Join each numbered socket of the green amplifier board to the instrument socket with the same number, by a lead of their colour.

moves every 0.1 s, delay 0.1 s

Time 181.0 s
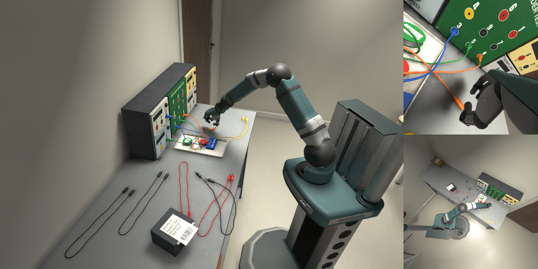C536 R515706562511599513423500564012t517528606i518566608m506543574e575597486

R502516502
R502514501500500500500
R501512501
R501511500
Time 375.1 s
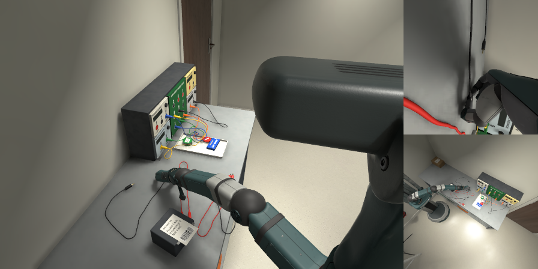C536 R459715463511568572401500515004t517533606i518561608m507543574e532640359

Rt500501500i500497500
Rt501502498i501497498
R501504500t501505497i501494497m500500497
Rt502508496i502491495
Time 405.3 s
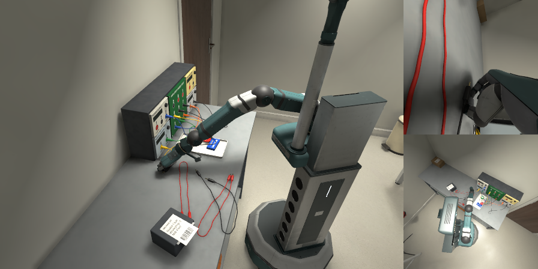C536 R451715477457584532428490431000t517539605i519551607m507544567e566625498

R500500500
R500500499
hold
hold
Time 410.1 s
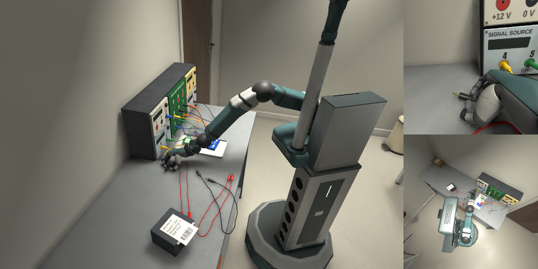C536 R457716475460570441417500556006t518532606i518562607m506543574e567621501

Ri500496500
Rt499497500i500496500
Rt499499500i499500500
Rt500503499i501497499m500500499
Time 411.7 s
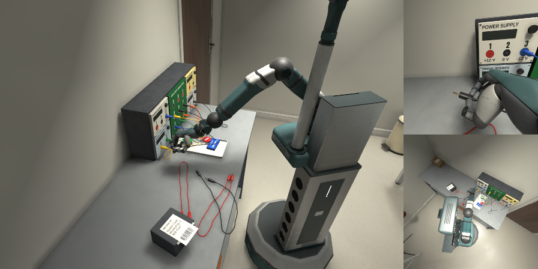C536 R471684474461570441416500555001t518534606i518557608m506544564e585594503

R540457501t501509496m500501499
R540457506i502491495
R538459513t501510495i501490495
R536460521500502500500
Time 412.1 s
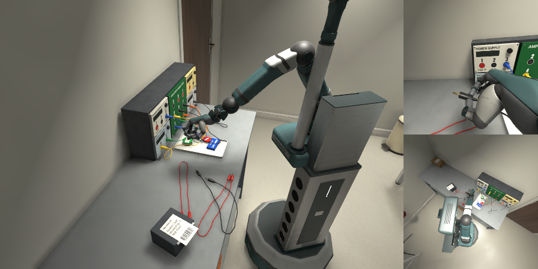C536 R489665475462570440416500554001t518535606i520557608m506545563e605579506

R533463529500504499500
R530466536500506499500
R526469542500508499500
R523472546500509499500
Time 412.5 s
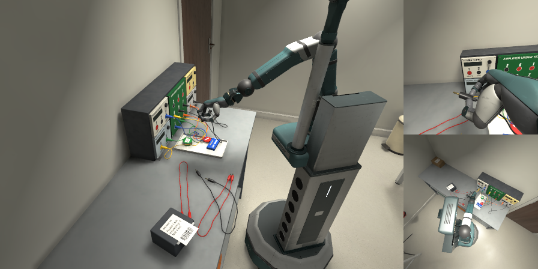C536 R503649487458571443419500559001t518535606i519556608m506545563e626571511

R522474549500510499500
R520477551500511499500
R517482554499513498500
R512488557498515497500
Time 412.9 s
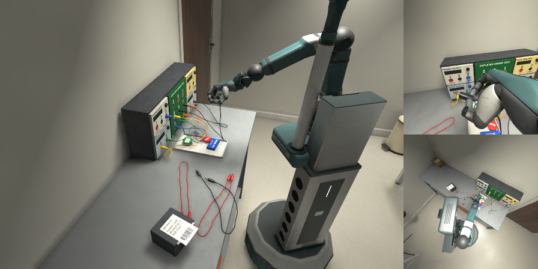C536 R513638507451571449429501570001t518535606i519556608m506545563e643569514

R508496560496516496500
R505503561495517496500
R501510561494517496500
R497515561493517495500
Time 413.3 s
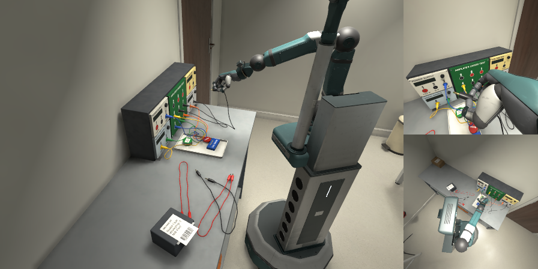C536 R517635531443570457447509584001t518535606i519556608m506545563e646569513

R495518561492517495500
R495519560492517495500
R496520560492517496500
R496520560492517496500
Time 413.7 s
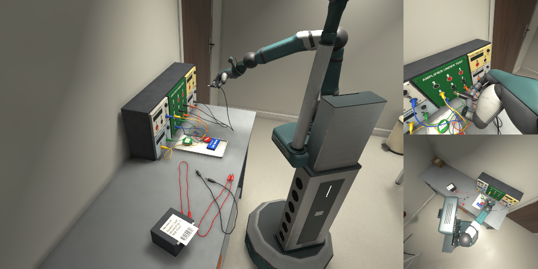C536 R515643556439570464471523593001t518535606i519556608m506545563e635570518

R495520560492516496500
R495520560492516496500
R496520560492516497500
R496520559493515497500
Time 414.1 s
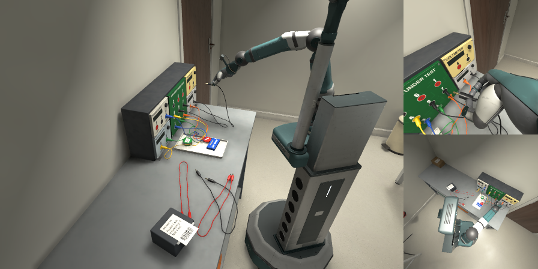C536 R512651580435570470495536593001t518535606i519556608m506545563e622574527

R496520559492515497500
R495520559492515497500
R495520556493514498500
R494518550494512498500
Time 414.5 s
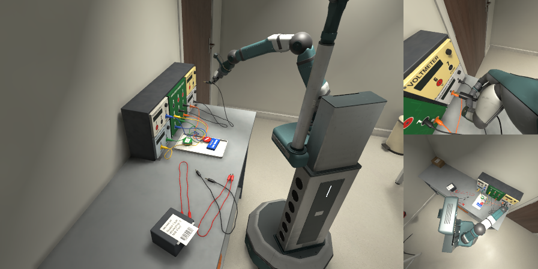C536 R510659604432569476517547587001t518535606i519556608m506545563e609582540

R491515539495509499500
R486514528497506499500
R481512519498503500500
R479511513
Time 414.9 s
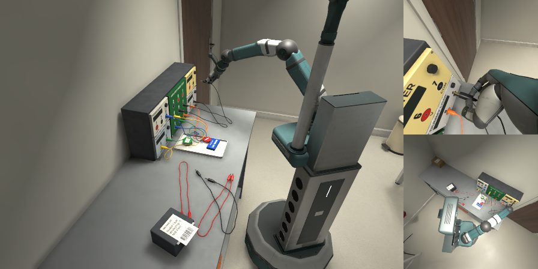C536 R505667622431569480530553580001t518535606i519556608m506545563e600593552

R481509508
R487505504500500501500
R494502502t501508496i502492496
R498500501t500505498i501495498
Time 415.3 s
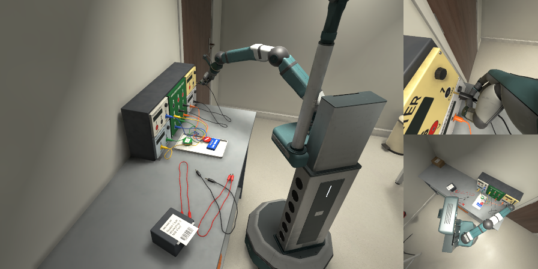C536 R497671626431569480530554579001t518535606i519556608m506545563e594601556

hold
hold
hold
R500500500498499498500
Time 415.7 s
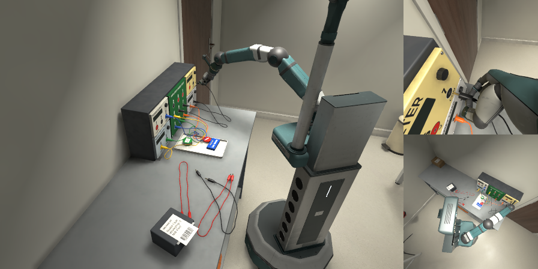C536 R496671626430569480530554579001t518534606i519557608m506545563e593602556

R500501500497498495500
R499501500496497494500
R498500500497497494500
R496500500498498496500
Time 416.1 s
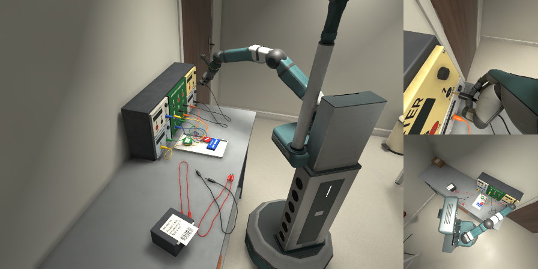C536 R496671626435572476532555578001t518534606i519557608m506545563e591605558

R493500501
R493500502
R494500502500500500500
hold
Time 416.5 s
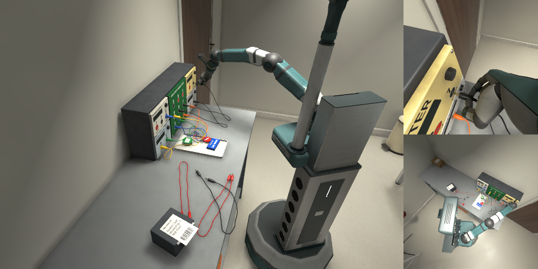C536 R494671626438574473532555577001t518534606i519557608m506545563e588610560

R499500500
hold
hold
R497500501t501507497i501493496
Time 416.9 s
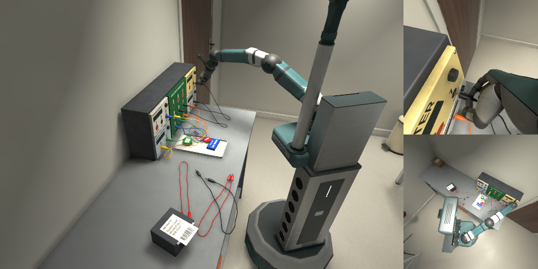C536 R493671626438574473532555577001t517534606i519557608m506545563e588611560

R494500502t501508496i501492495
R492501502499500500500t502509496i502491495
R493501502t502511495i502490494
Rt502512494i502489494
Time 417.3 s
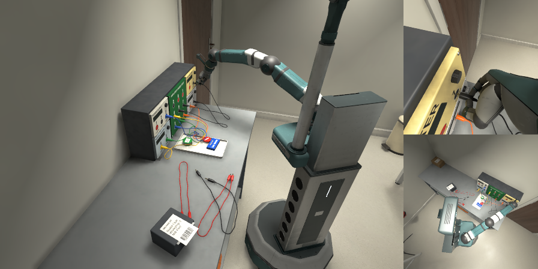C536 R491671627438574473532555577001t517535606i519556608m506545563e586615561

R497501501500500500500t503514493i503487493
R497501500t503515492i503486492
Rt504517490i503484490
Rt504517491
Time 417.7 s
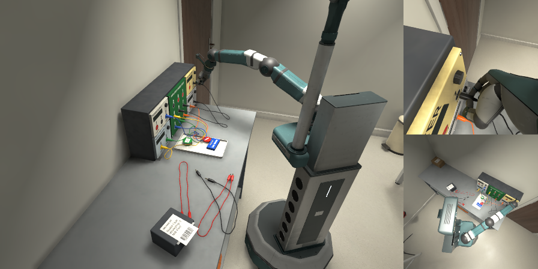C536 R491671627438574473532556576001t516535606i519556607m506545563e585616562

hold
Rt504516492i503485491
Rt503514492i502486491
R498500501t503511495i502489494
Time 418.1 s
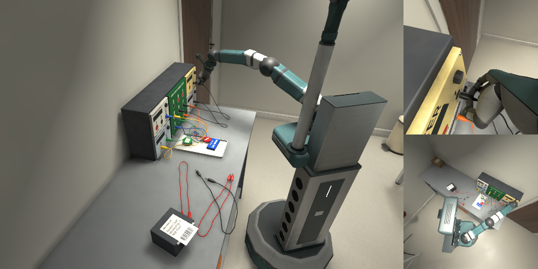C536 R491671627438574473533556576001t517535606i519557608m506545563e586616561

Rt501504498i501496498
Rt500499500i500501500
Rt500496501i498503500
Rt500494502i499505500
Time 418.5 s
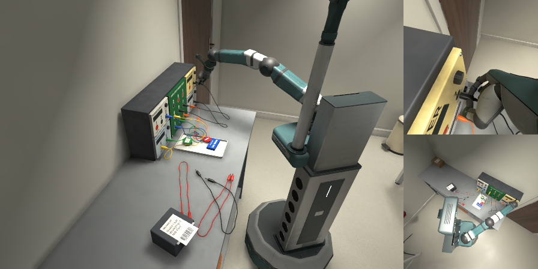C536 R491671627438574473532556576001t516535606i520557608m506545563e585616562

Rt501493502i499507500m500499505
Rt501497500i498505500m500499506
Rt501500499m500501507
R501500500m500500506
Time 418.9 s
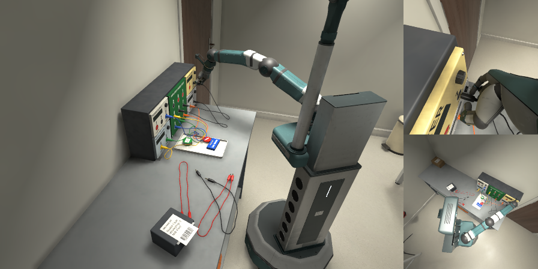C536 R490671627438574473532556577011t517528608i518564608m506544566e585617562

R503500499m500500505
R506500498t500501500m500500502
R509500497m500500502
R510500497
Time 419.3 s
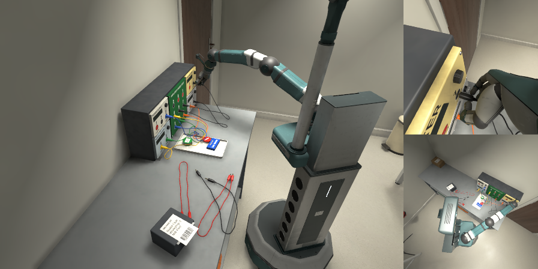C536 R492672627438574473532556577010t517529606i517565608m506544573e586614561

R509501497
R506500498
R503500499500500500500m500500501
R501500500
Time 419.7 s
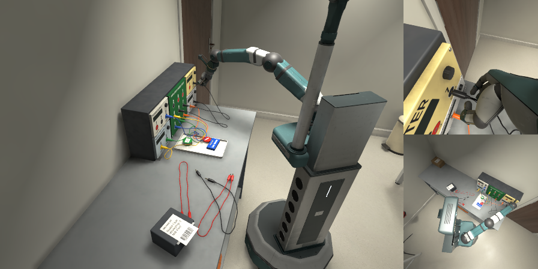C536 R495672626438574473532555577010t517530607i517565608m506544574e589609559

hold
Rt500505500i500495500
hold
Ri501495500
Ri501494500
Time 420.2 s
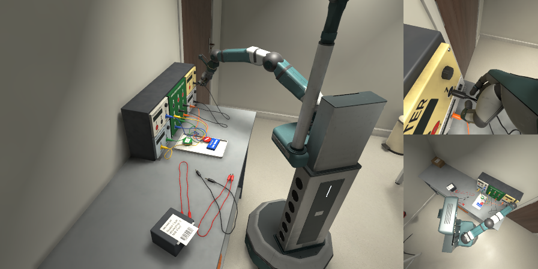C536 R495672626438574473533555577005t517533607i518562608m506544574e589609559

Ri501494500
Rt500501500i500494500
Rt500502499i500494499
Rt500503499
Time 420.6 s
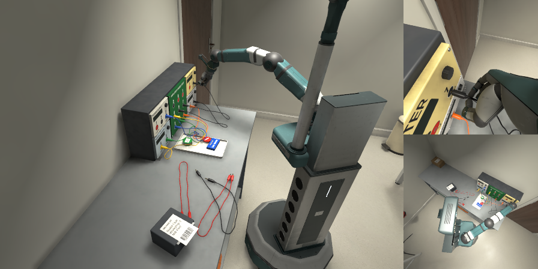C536 R495672626438574473533555577000t517535607i519555608m506544574e589609559

Rt500503500i501495499
Rt500500499i500498499
Rt501504498i501495497m500500498
Rt501507496i502492495m500500497
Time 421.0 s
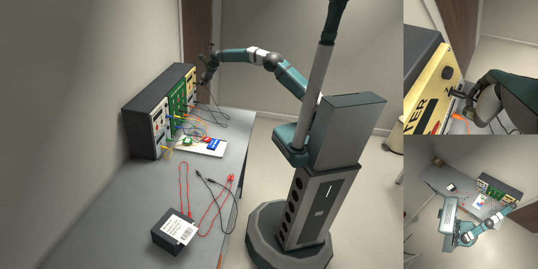C536 R495672626438574473533555577000t517536607i519552609m506544574e589609559

Rm500500497
R499500501m500500497
R497500501t501505498i498495497m500500497
R494500501t501506497i497494496m500500497
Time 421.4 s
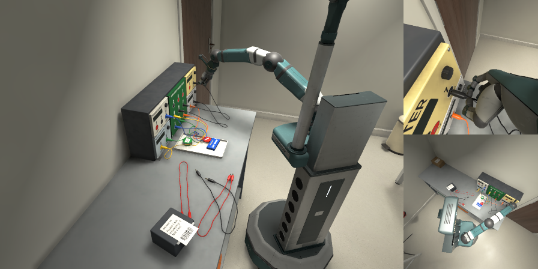C536 R495672626438574473533555577000t518537606i523551608m506544571e589609560

R491500502t501508497i498493496m500500497
R490500503t502508496i500491495m500500497
R489500503t503509496i501490494m500500497
R490500502t503510495m500500497
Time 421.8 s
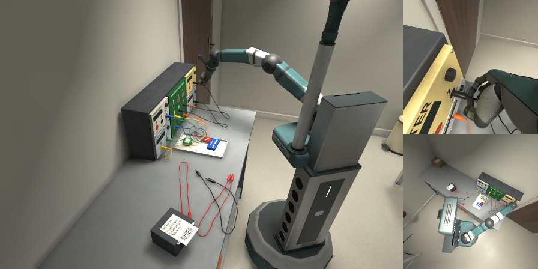C536 R494672627438574473533556576000t516537605i521551608m506544567e587612560

R489499502i501490494m500500497
R489500502m500501498
Rt504510496m500501498
hold
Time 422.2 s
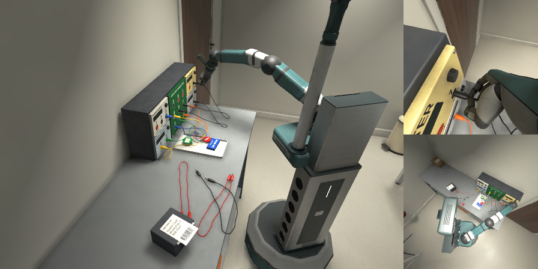C536 R493672627438574473533556576000t515538604i519551607m506544564e587614561

hold
R491500501t504508497i502491496m500500501
R493500501t503502500i500500499m500500502
R495500501t503494503i499509501m500499506
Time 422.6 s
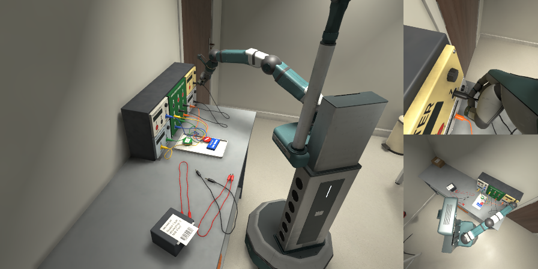C536 R493672626437573473533556576000t515538604i519552607m506545563e587613561

R497500501t503491502i498513501m500499510
R499500501500500499500t502491502i498512501
R502500501i499510502
R508496500500501500500t500499500i499502501m500500502
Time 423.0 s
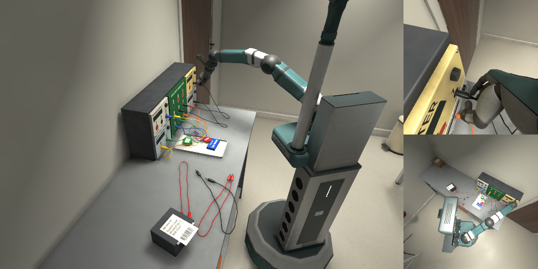C536 R492672626438574473533556576009t517530607i518564607m507544572e587612560

R513490500500501500500i500499500m500500502
R516485500500501500500
R519481498500501500500t500499500i500500499
R523479489i500501500
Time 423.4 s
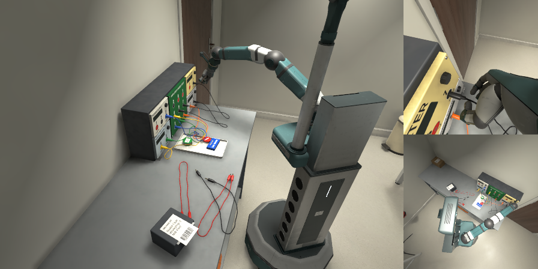C536 R498667626437573474534556576010t517529606i517565608m507543574e591607559

R524479479501498501500
R516485465504493502500
R505492453506488503500
R498497447508486504500
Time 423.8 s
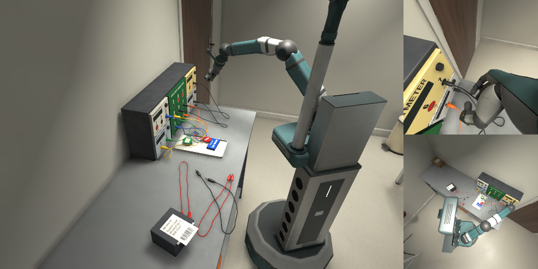C536 R506659615437573474527553580011t517528607i517566608m507544575e600592550

R495499445508485505500
R494500443508484505500
R494500444508484504500
R494500448508485504500
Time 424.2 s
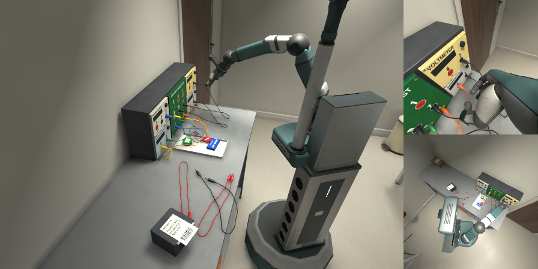C536 R504659590438572468504543590011t517528607i517566608m507544575e608581537

R495500455507487504500
R496500466505491503500
R497500476503494502500
R497500487501497501500
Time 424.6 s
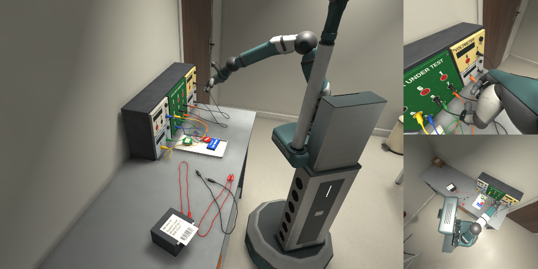C536 R502659573440572465486534593011t517528607i517566608m507544575e613577530

R498500495500499500500
hold
hold
hold
hold
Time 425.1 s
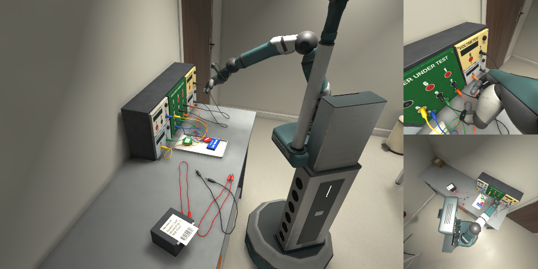C536 R502659571441572464484534593011t517528607i517566608m507544575e613577529

B500500497
B500500486
B500500471
R501500502 B500500456
B500500444
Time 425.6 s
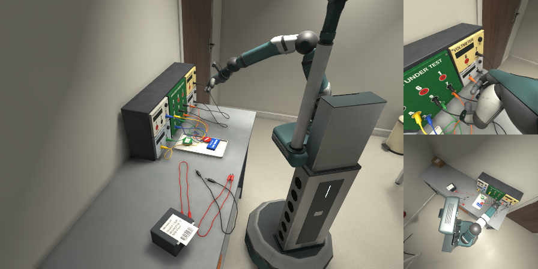C536 R505659577439572466488534593011t517528607i517566608m507544575e614577530

R501499501 B500500435
B500500431
B500500430
R501500500 B500500431
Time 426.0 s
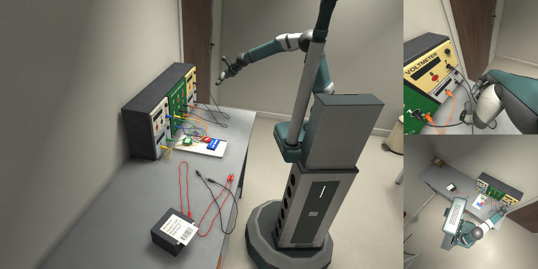C536 R522659603434572478506534594011t517528607i517566608m507544575e621577536

B500500436
B500500445
R500500500 B500500457
R499500499 B500500471
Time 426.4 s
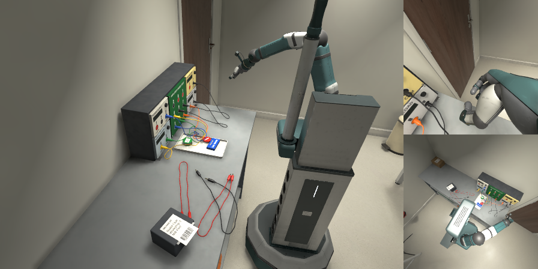C536 R545659626431572492524534591011t517528607i517566608m507544575e628577541

B500500486
R499500499 B505500497
B518500501
B534500502
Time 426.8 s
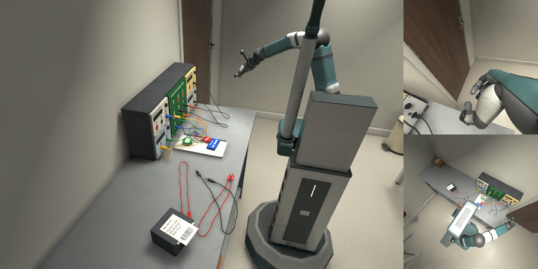C536 R552659631431572496529533590011t517528607i517566608m507544575e631577542

B546500502
B552500502
B553500501
B549500501
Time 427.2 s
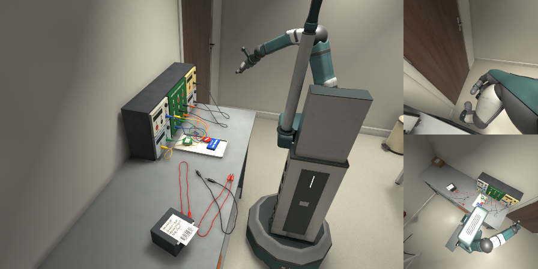C536 R556659649431572495529534590011t517528607i517566608m507544575e635577560

B540500501
B527500501
hold
B501500505
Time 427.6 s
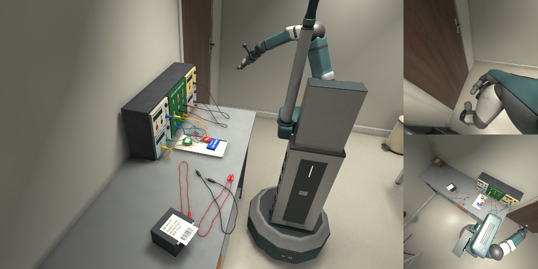C536 R561659666431572495528534590011t517528607i517566608m507544575e640577577

B499500513
B500500523
B500500532
B500500540
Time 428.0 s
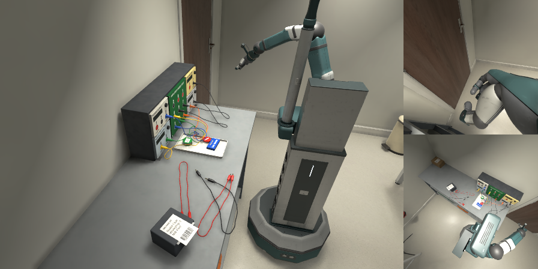C536 R556659663431572492525534591011t517528607i517566608m507544575e638577577

R499499498 B500500549
B500500556
B500500563
B500500568
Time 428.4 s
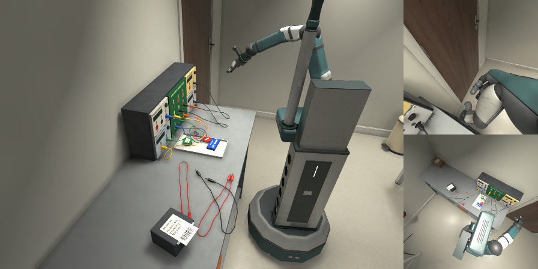C536 R538659646433572482512534593011t517528607i517566608m507544575e632577573

B500500573
B500500577
R500500499 B500500579
B500500580
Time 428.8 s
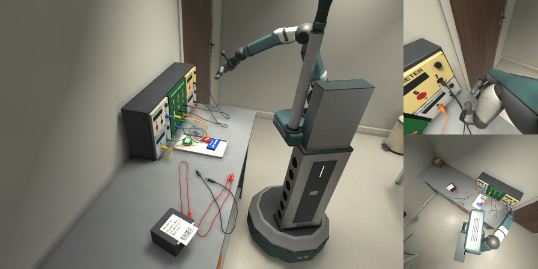C536 R517659617438572468491534594011t517528607i517566608m507544575e624577567

B500500579
B500500579
B500500577
B500500573
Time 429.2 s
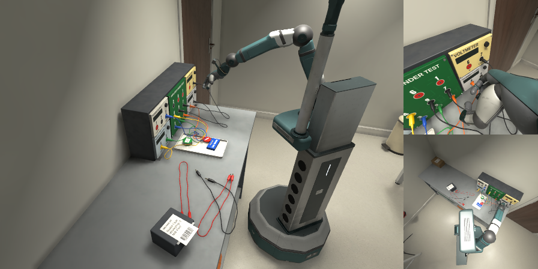C536 R501659580448572454468534589011t517528607i517566608m507544575e618577558

B500500569
B500500563
B500500556
R500500501 B500500549
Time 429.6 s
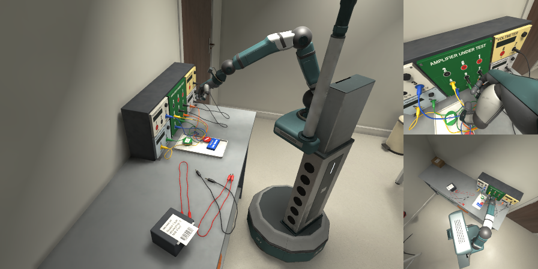C536 R495659546459572444450534580011t517528607i517566608m507544575e614577549

B500500541
B500500533
B500500524
B500500514
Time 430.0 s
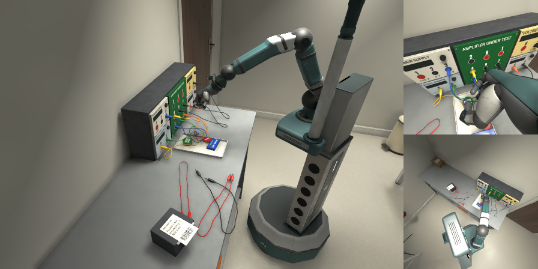C536 R495659525467572439440534573011t517528607i517566608m507544575e612577543

R500500501
hold
hold
hold
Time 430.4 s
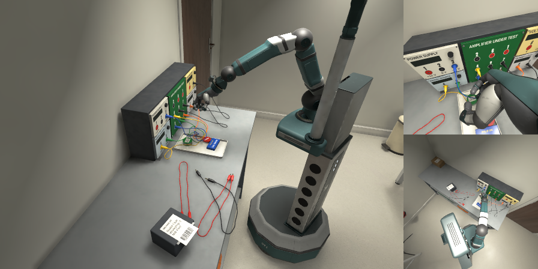C536 R495659521468572438438534571011t517528607i517566608m507544575e612577542

R500500499
R499503492500498501500
R499507482501495502500
R498511469501493502500
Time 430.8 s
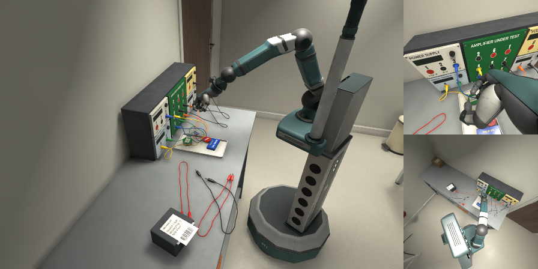C536 R495660519469572438437533570011t517528607i517566608m507544575e611577542

R496514458501491503500
R495517451502489504500
R496519446502487505500
R496519443501487506500
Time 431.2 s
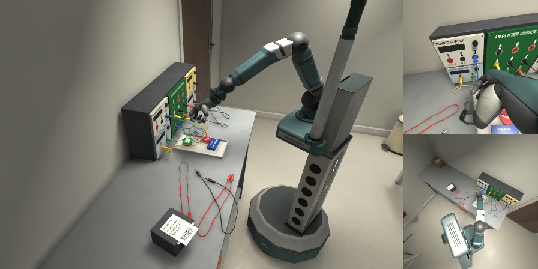C536 R493667500475572436425528560011t517528607i517566608m507544575e606580537

R496519443501488505500
R496519443501489505500
R496519443501489505500
R496519443501489506500
